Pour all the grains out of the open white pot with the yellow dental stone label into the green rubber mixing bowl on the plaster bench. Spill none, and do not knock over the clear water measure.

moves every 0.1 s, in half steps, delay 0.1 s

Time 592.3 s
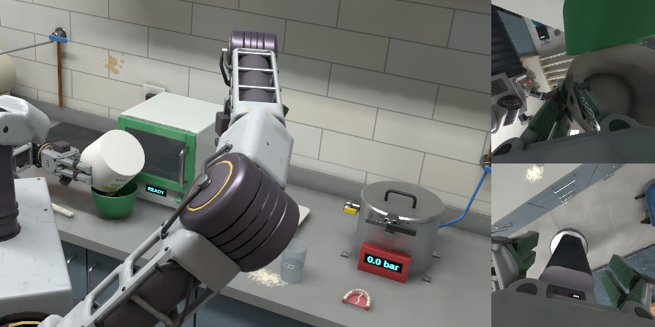C525 R509635517500600500535500407112e507595417 L420697646577503436564502577010e344690586

L535482478525516525500
L537482478525518523500
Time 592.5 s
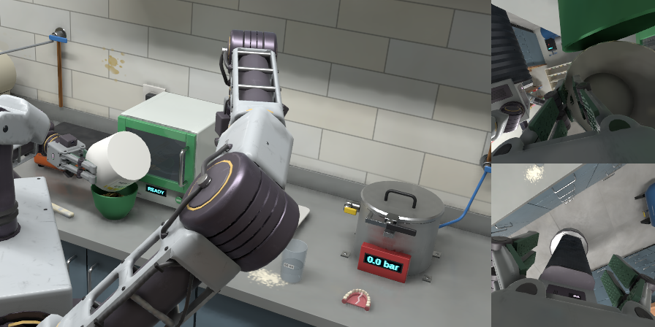C525 R509635517500600500535500407112e507595417 L424695644572517433568502573010e344687589

L539484478525522521500e517454533
L539486476523524521500
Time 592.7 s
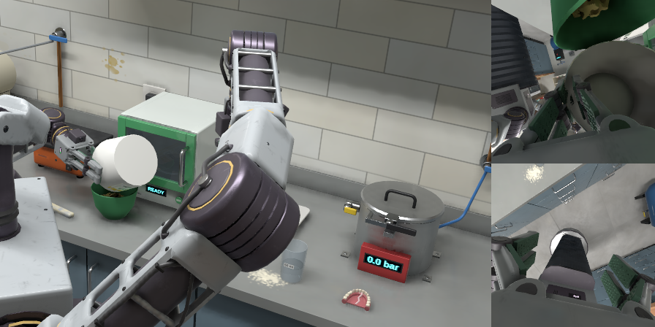C525 R510635517500600500535500407112e507595418 L428694642566529430573501569010e346682592

L539488474523524519500
L539488472525522517500
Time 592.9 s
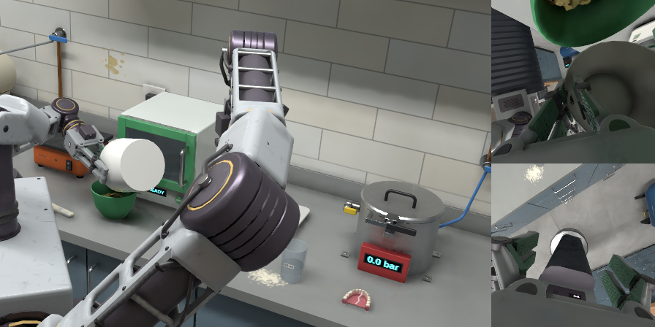C525 R509635517500600500535499407112e507595417 L432693639557540428578501562010e348678595

L537490472527522517500
L537490472527524517500
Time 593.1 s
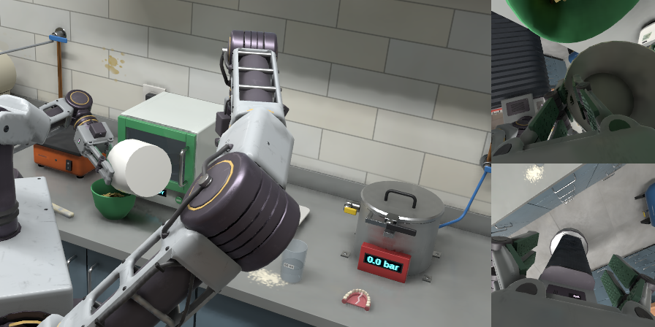C525 R510635517500600500535499407112e507595417 L436693637548550428583501556010e350676597

L537490472527524515500
L535490470529520513500
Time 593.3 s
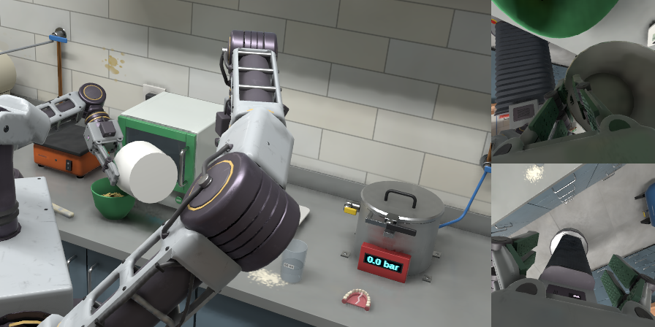C525 R509635517500600500535499407112e507595417 L440692634538560430588501548010e353673600

L535492468531518513500
L533494467531516513500
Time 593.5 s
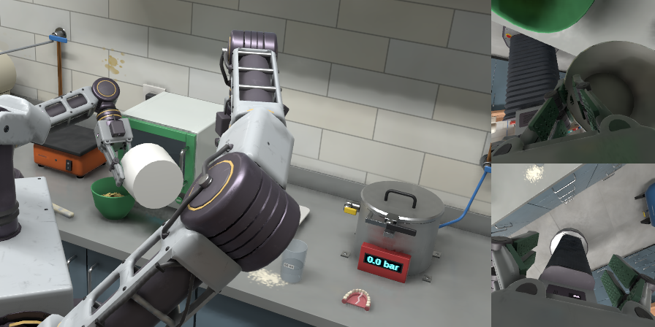C525 R510635517500600500535499407112e507595417 L444692631530569435591501542010e354671601

L533494467533516513500
L533496467536510512500e519494513
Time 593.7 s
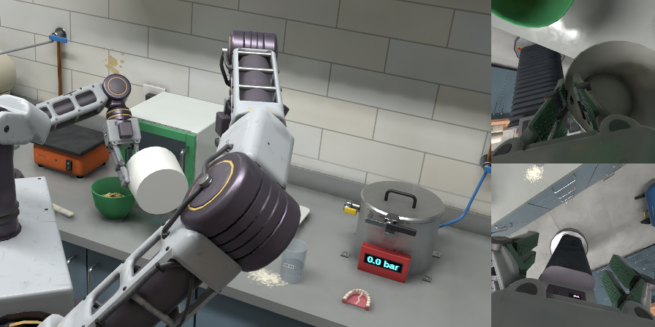C525 R509635517500600500535500407112e507595417 L448691628522578442593501537010e356670603

L532496465536506512500
L529498467536500512500
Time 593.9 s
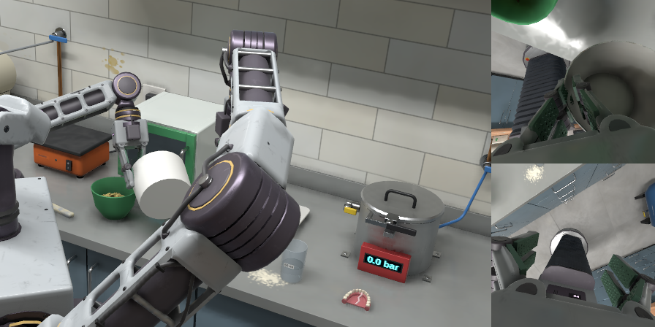C525 R510635517500600500535500407112e507595417 L451692625517586452594500534010e357670603

L527500467535496514500
L527502469533492513500
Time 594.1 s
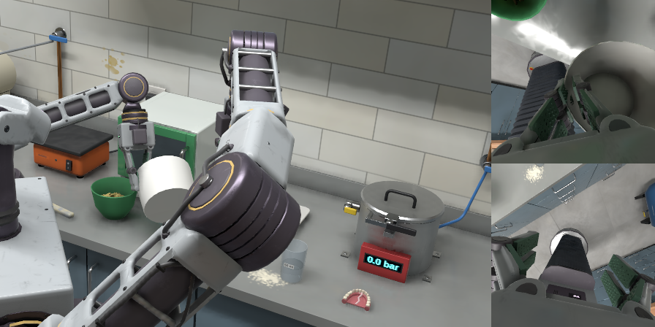C525 R509635517500600500535500407112e507595418 L455692621513593464594500534010e358668604

L527502473533488513500
L525504477531486513500
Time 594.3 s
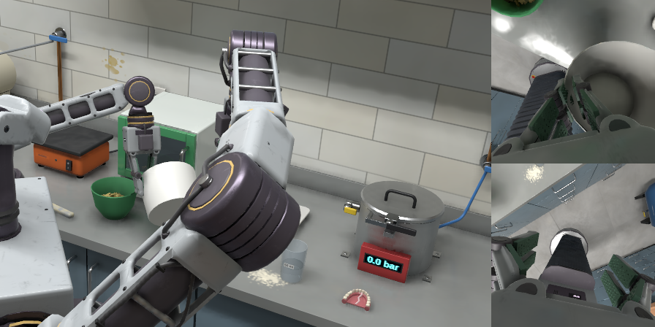C525 R509635517500600500535500407112e507595418 L458693618509597477593501537010e360667605

L523506477531484513500
L523508481529482515500
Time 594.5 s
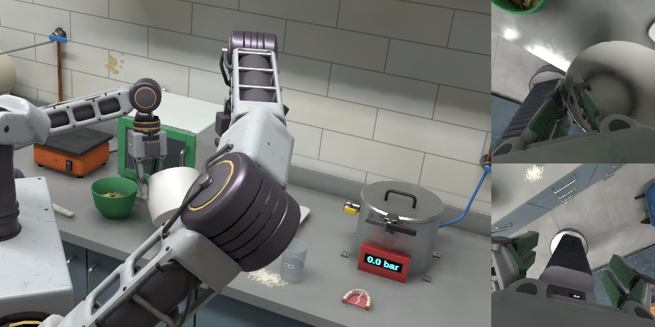C525 R510635517500600500535500407112e507595418 L460693616505599489590500543010e363665607

L523510483529480515500
L521512487527480517500
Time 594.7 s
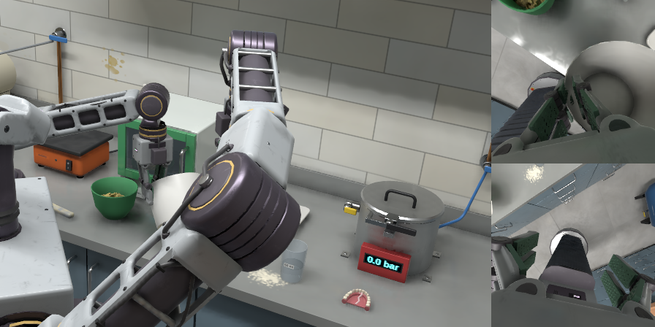C525 R509635517500600500535500407112e507595418 L463695615500600500587500549010e367663609

L519514487527480519500
L518514491527478519500
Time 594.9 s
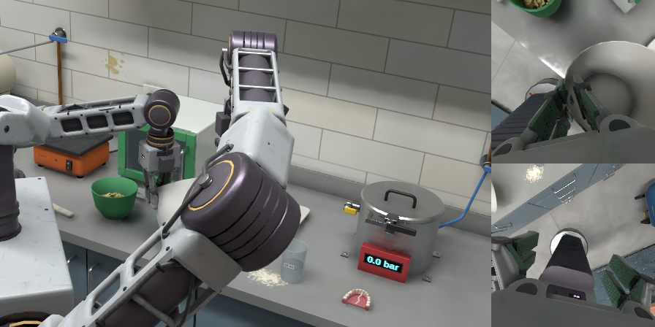C525 R509635517500600500535500407112e507595418 L465696614493599510583501556010e372661611

L518516493527478519500
L516518495525480521500
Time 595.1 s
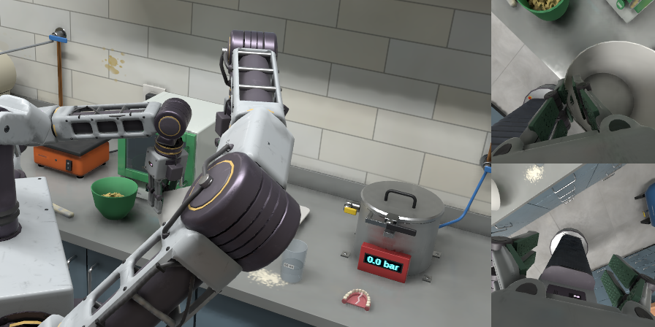C525 R510635517500600500535499407112e507594418 L467698613485597519578500563010e378658613

L514520495523482523500
Re502502508 L512518497519486519500e564478511
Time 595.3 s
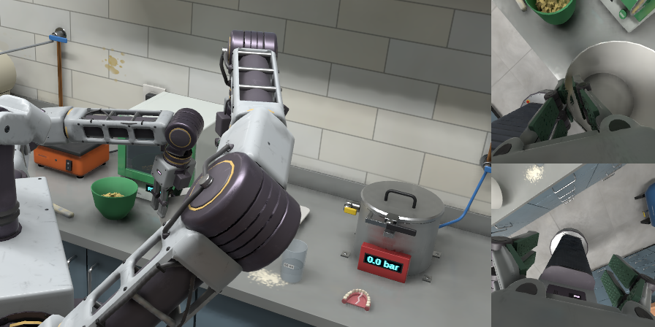C525 R509635517500600500535499407112e507594418 L469701613475593526573500568010e386657615

L510516496517488515500e552472506
L508516498517488517500e554460504
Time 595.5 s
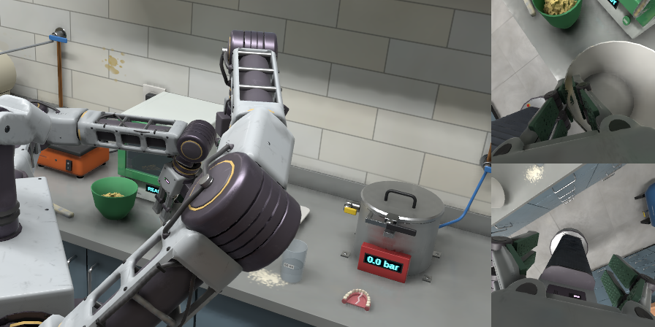C525 R510635517500600499535499407112e507595418 L470703613468590530570501572010e391654616

L506522498519488521500e568452501
L504530500519488523500e570458499
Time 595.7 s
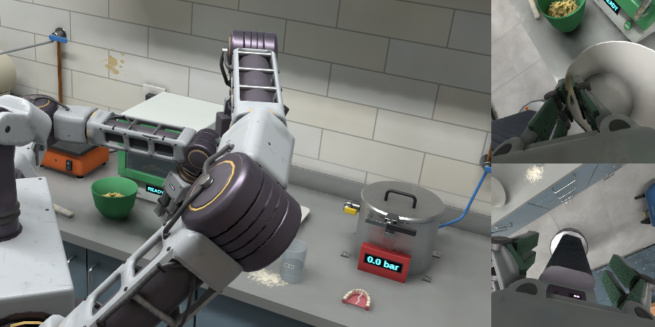C525 R509635517500600500535499406112e507595418 L471705613460585534566501575010e398649616

L504536502519490521500e574468495
L502534500513494515500
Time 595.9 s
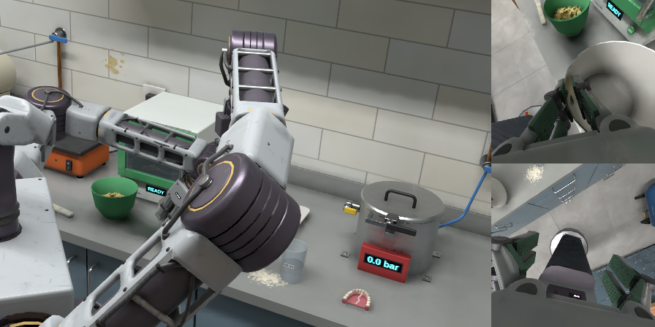C525 R510635517500600500535500407112e507595418 L472709614451579538563501578010e405646616

L500522498
L496510496
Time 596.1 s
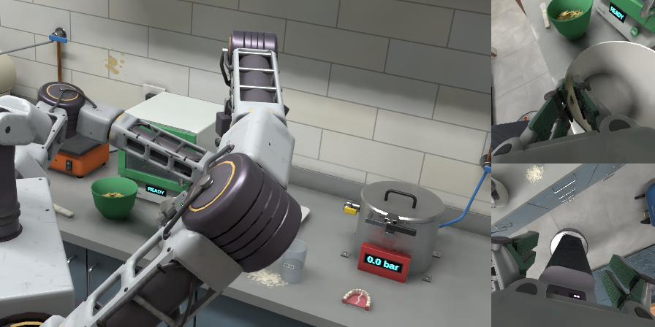C525 R510635517500600500535500407112e507595418 L472713614447574541561500579010e408645615

hold
hold
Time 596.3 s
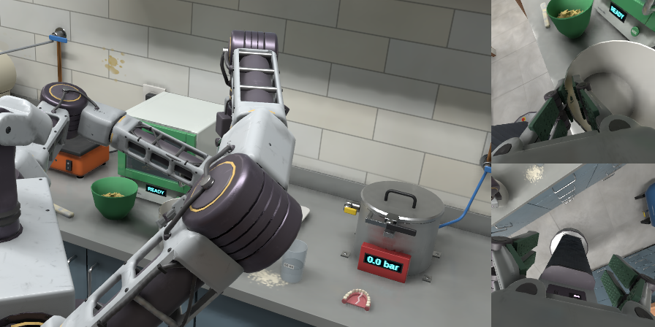C525 R509635517500600500535500407112e507595418 L472713614448575542561498579010e408645615

hold
L500496498500500500500
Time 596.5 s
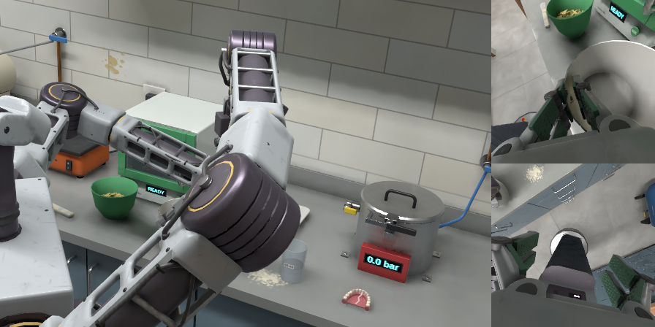C525 R509635517500600500535500407112e507595418 L472713614448575542561498579010e408645615

hold
hold
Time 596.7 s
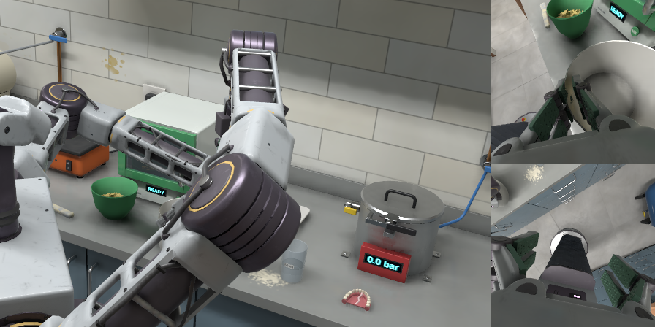C525 R509635517500600500535500406112e507595418 L472713614448574542561498579010e408645615

hold
hold
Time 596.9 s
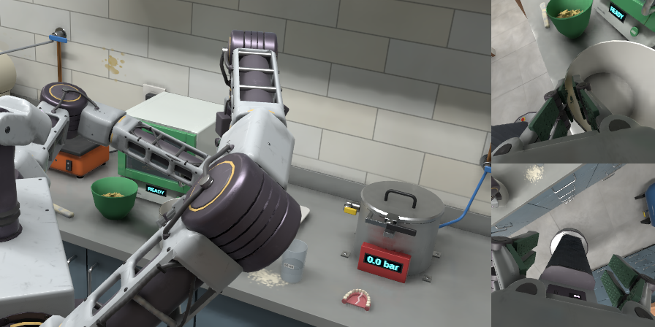C525 R509635517500600500535500407112e507595418 L472713614448575542561498579010e408645615

L498498498500500500540
L498498498500500500540
L498498498500500500540
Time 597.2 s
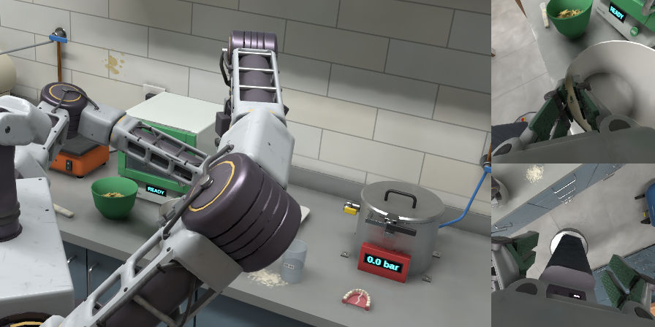C525 R509635517500600500535500407112e507595418 L472713614448575542561498579013e408646615

L498496498500500500534
hold
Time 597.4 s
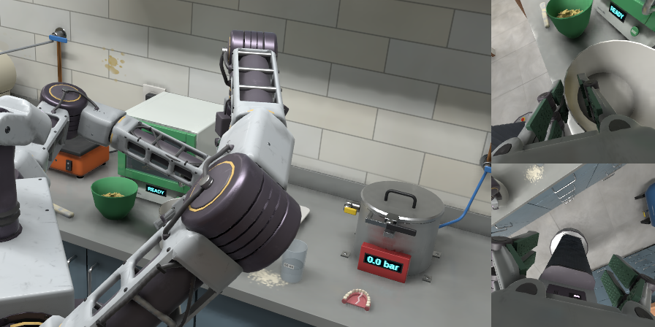C525 R509635517500600500535500407112e507595418 L472714614448575542561498579047e408646615

hold
L498488496498500502500
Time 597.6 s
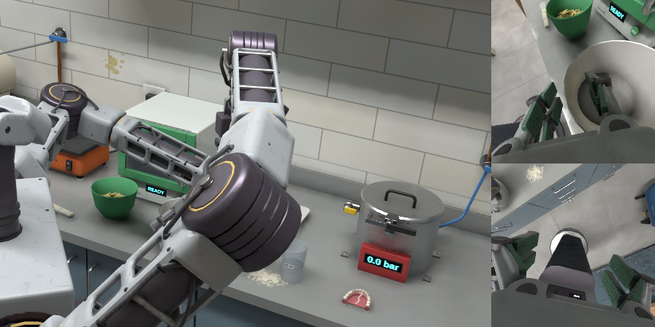C525 R509635517500600500535500407112e507595418 L472713614448575542561498579053e408646615

L498472496e506482496
L498452496496500498500e496468494
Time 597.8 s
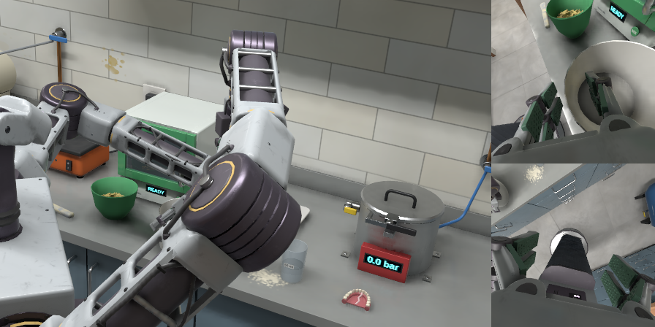C525 R509635517500600500535500407112e507595418 L472712614447575541561499579053e407644615

L498430494492500492500e480464493
L498418492487500485500e462472494
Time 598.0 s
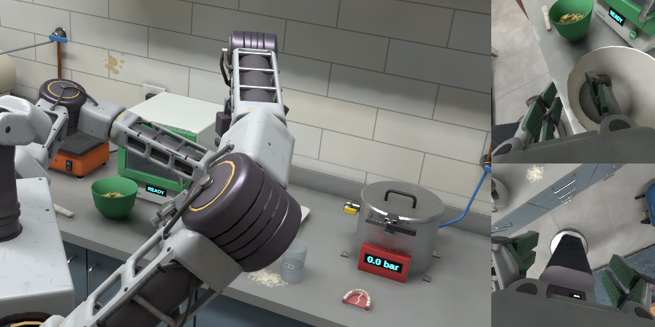C525 R510635517500600500535500407112e507595418 L472707614449576540561500579053e405641615

L497418486483500479500e452484496
L493426478481500475500e448500498
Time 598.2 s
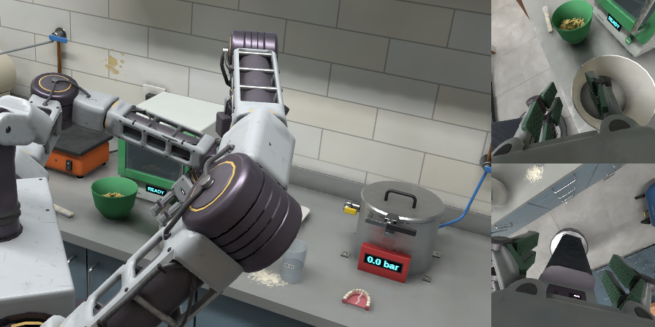C525 R510635517500600500535500407112e507595418 L472698613454581536561500579053e399639614

L490440464481500475500e450516500
L486456455483500477500e454524500
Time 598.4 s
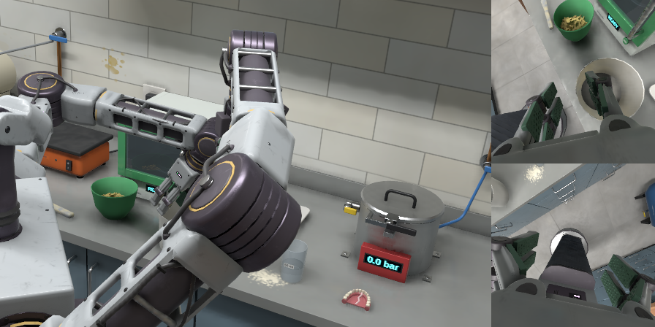C525 R509635517500600500535500407112e507594418 L471691610462588530562500579053e393641614

L486474459487498483500e470520499
L489484468490498490500
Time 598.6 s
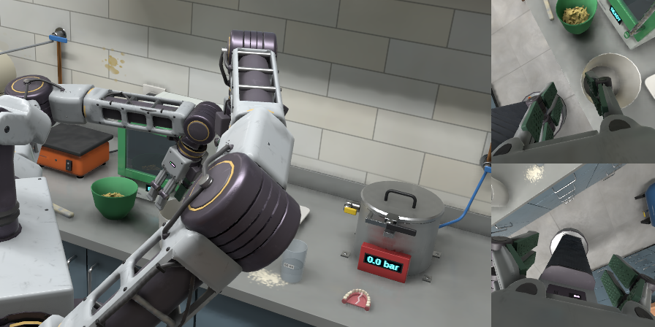C525 R509635517500600500535500406112e507595418 L469687606469592525562499579053e389644614

hold
hold
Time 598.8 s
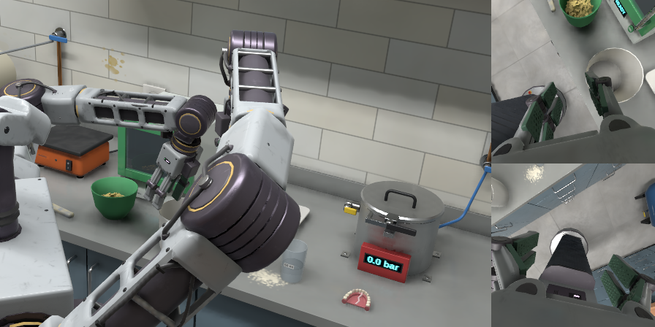C525 R509635517500600500535500406112e507595418 L469686603472594522561500579053e387645614

L498498498
hold
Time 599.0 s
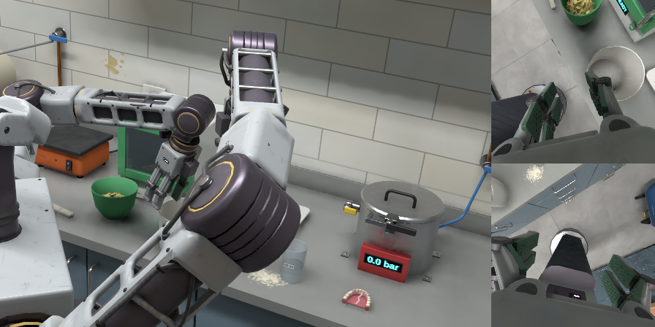C525 R510635517500600500535500406112e507595418 L469687603472594522561500579053e387645614

hold
L498496496
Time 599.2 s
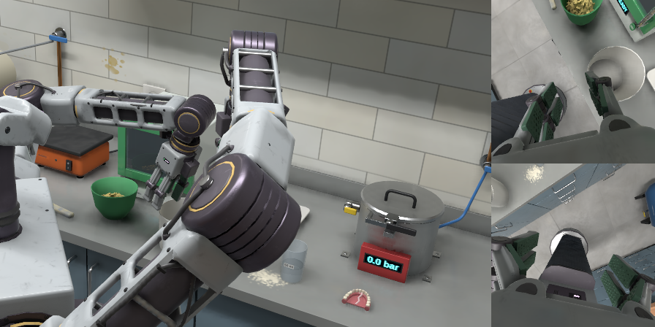C525 R510635517500600500535500407112e507595418 L469687603472593522561500579053e387645614

hold
hold
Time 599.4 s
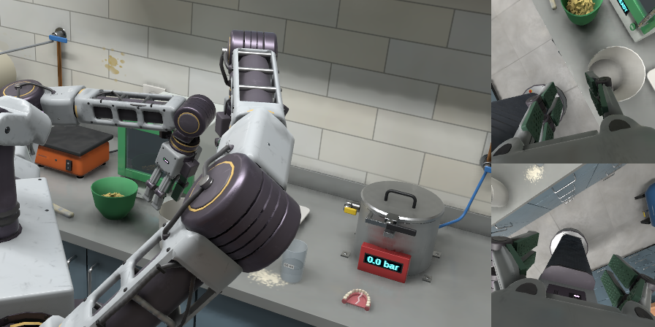C525 R509635517500600500535500407112e507595418 L469687603472593522561500579053e388645614

hold
hold
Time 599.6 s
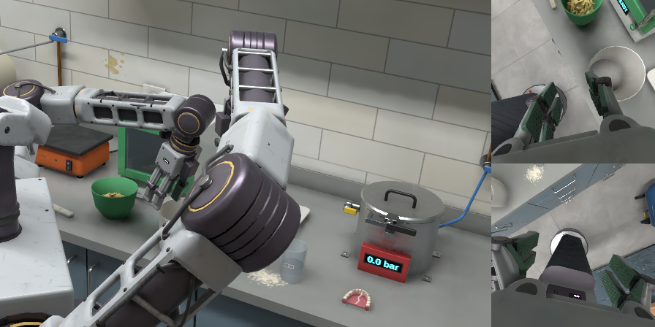C525 R509635517500600500535500407112e507595418 L469687603472593522561500579053e388645614

hold
hold
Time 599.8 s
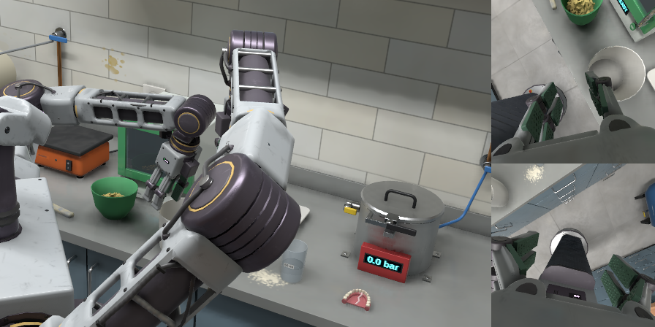C525 R509635517500600500535500407112e507595418 L469687603472593522561500579053e388645614

done
